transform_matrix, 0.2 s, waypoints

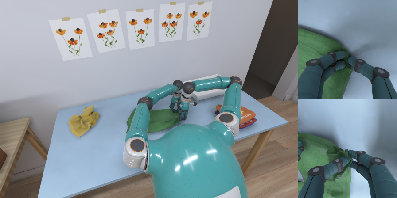R 362 -123 95, 1 14 -99, -99 13 1, 0, tips 0 -4 141, 12 7 145, -12 6 144. L 520 -169 16, 1 0 -100, 0 -100 0, 5, tips 0 10 143, 12 -12 145, -12 -11 144. Base. Camera -316 264 843, 77 -20 -60, -30 -95 -6
right matrix: -0.135 -0.991 0.009 0.362 -0.981 0.135 0.142 -0.123 -0.141 0.010 -0.990 0.095; gripper: 0.000; thumb: 0.000 -0.004 0.141; index: 0.012 0.007 0.145; middle: -0.012 0.006 0.144
left matrix: 1.000 0.001 0.006 0.520 0.001 -1.000 -0.003 -0.169 0.006 0.003 -1.000 0.016; gripper: 0.005; thumb: 0.000 0.010 0.143; index: 0.012 -0.012 0.145; middle: -0.012 -0.011 0.144
base: 0.000 0.000 0.000

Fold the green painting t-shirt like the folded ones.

right matrix: -0.135 -0.991 0.008 0.363 -0.981 0.135 0.142 -0.123 -0.142 0.011 -0.990 0.095; thumb: 0.000 0.017 0.127; index: 0.012 -0.014 0.133; middle: -0.012 -0.013 0.134
left matrix: 1.000 0.016 0.007 0.520 0.016 -1.000 -0.008 -0.169 0.007 0.008 -1.000 0.012; gripper: 0.000; thumb: 0.000 -0.008 0.134; index: 0.012 0.003 0.139; middle: -0.012 0.004 0.138
